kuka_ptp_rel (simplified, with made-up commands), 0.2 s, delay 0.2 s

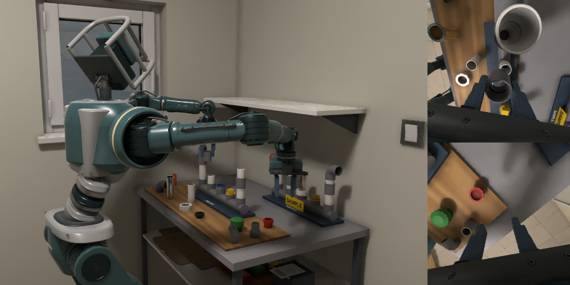R joints 99 42 -110 73 -79 79 -23, 559 -298 156, 0 0 -100, 78 -62 0, 43. L joints 103 28 -105 71 -76 87 -72, 564 178 220, -1 1 -100, 92 -38 -1, 38. Torso joints 372. Base. Camera -467 -1249 568, 59 79 -17, 80 -60 1

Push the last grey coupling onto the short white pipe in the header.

R: PTP_REL {A1 -0.08, A2 -0.04, A3 0.01, A4 -0.17, A5 0.04, A6 -0.02, A7 -0.13}
L: PTP_REL {A1 -0.96, A2 -0.41, A3 -0.18, A4 -0.57, A5 -0.43, A6 -0.79, A7 -0.10}
L: GRIP(0.6)
